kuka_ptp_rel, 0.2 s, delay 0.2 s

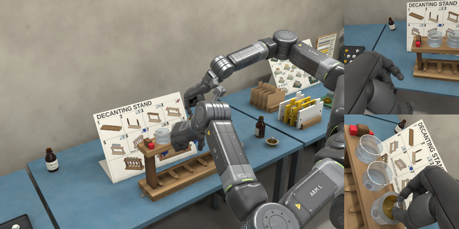R joints 110 30 -106 93 76 -58 55, 564 -79 283, 1 0 -100, 97 25 1, 2, tips 15 33 124, 16 56 125, 7 45 63, -10 43 56, -22 42 51. L joints 70 69 -45 120 82 -74 57, 440 233 347, 0 -42 -91, -100 0 0, 26, tips 15 -18 124, 15 -75 126, 6 -43 74, -10 -41 66, -22 -39 59. Torso joints 338. Base. Camera 72 1050 910, 41 -79 -45, -90 -44 -4

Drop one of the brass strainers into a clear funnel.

R: GRIP(0.0)
R: SET_thumb({thumb_x 0.3, thumb_y -6.6, thumb_z 1.9})
R: SET_index({index_x -1.0, index_y 6.2, index_z 2.8})
L: GRIP(26.1)
